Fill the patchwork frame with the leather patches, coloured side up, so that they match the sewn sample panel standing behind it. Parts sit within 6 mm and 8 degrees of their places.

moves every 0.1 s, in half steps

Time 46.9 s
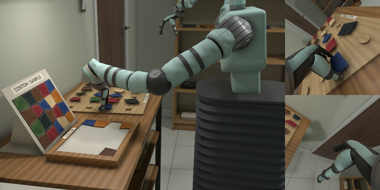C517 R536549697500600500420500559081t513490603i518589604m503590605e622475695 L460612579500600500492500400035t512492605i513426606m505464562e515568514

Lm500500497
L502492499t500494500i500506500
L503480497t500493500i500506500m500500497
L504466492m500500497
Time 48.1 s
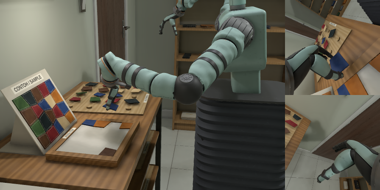C517 R536549697500600500420500559081t513490603i518589604m503590605e622475695 L470599540474597503485499401034t513491605i512428606m506462554e534564480

L526520410503506516500
L521526428500504513500
L514526454499502508500
L508522475
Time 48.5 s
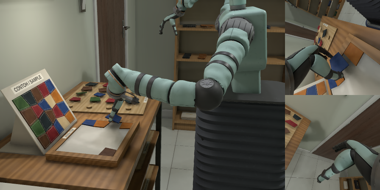C517 R536549696500600500420500559081t513490603i518589604m503590605e622475695 L474605527466594505483499402034t513491605i512428606m506462554e546565472

L504514489
L503508497
hold
hold
hold
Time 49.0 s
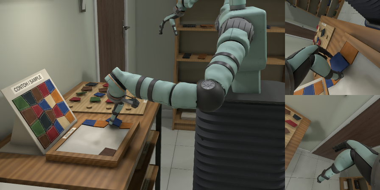C517 R536549697500600500420500559081t513490603i518589604m503590605e622475695 L474607526466594505483499402034t513491605i512428606m506462554e548566472

L499500498499500496500
L496504498499500493500
L497504500501500494500t499494499i501506500
L500504500
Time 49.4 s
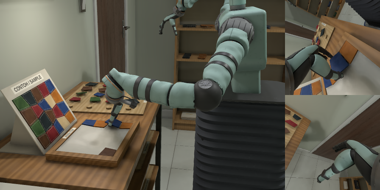C517 R536549697500600500420500559081t513490603i518589604m503590605e622475695 L473608526470595505482499402034t513491605i513428606m506462554e546566473

L504502502
L507498505
hold
L506498501
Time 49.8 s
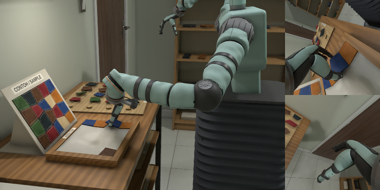C517 R536549696500600500420500559081t513490603i518589604m503590605e622475695 L474608526470595505482499402034t511491604i513428606m506462554e546567473

hold
hold
hold
Lt500497500i500503500
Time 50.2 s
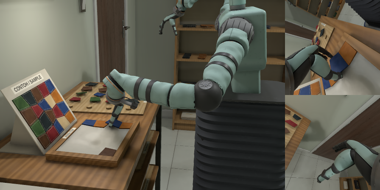C517 R536549697500600500420500559081t513490603i518589604m503590605e622475695 L474609526470595505483499402034t511491604i513428606m506462554e546567473

Lt500501500i500501500
Li500499500
Lt500502500i500498500
Lt500502500i500497500
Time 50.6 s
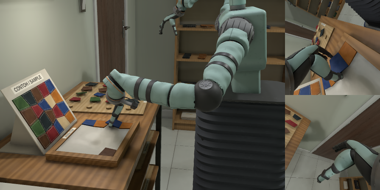C517 R536549697500600500420500559081t513490603i518589604m503590605e622475695 L474609526470595505482499402037t511493604i513426606m506462554e546567473

Lt500503500i500497500
Lt501506500i500496500m500501503
Li500498500m500500505
Lm500500505
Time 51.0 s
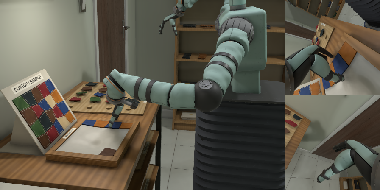C517 R536549697500600500420500559081t513490603i518589604m503590605e622475695 L474609526470595505482499402043t512498604i512422606m506463557e546567473

Lt501502500m500500505
hold
Lm500501503
hold
hold
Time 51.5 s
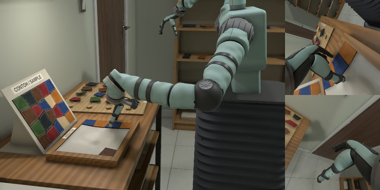C517 R536549697500600500420500559081t513490603i518589604m503590605e622475695 L474609526470595505482499402044t513500604i513422606m506464562e546567473

L501482504t500502500i500497500
L499468514500498500500
L492464543500494500500e477498514
L485466575500488500500e463506528
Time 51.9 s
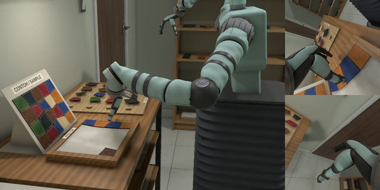C517 R536549696500600500420500559081t513490603i518589604m503590605e622475695 L472603533470595503486499401048t512502604i512419606m506464562e544566474

L483470601500484500500e451510541
L480476613502484499500
L478482617502484499500
L477486619501482502500
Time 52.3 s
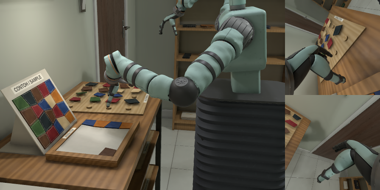C517 R536549697500600500420500559081t513490603i518589604m503590605e622475695 L467599558471596500499499400048t512502604i512419606m506464562e531568485

L478488617501482502500
L478490617500482500500e451514591
L478494617501482502500
L478496617501482502500
